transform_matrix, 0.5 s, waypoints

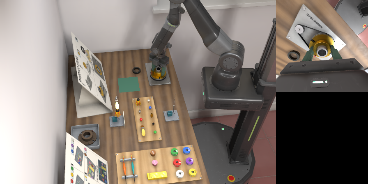R 416 -159 45, 0 0 -100, -82 57 0, 56. Camera 466 1254 1341, 4 -69 -72, -100 -5 0
matrix: -0.573 -0.820 0.004 0.416 -0.820 0.573 0.004 -0.159 -0.005 -0.001 -1.000 0.045; gripper: 0.056

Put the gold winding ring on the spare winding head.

matrix: -0.573 -0.820 -0.005 0.416 -0.820 0.573 0.004 -0.158 0.000 0.006 -1.000 0.044; gripper: 0.074
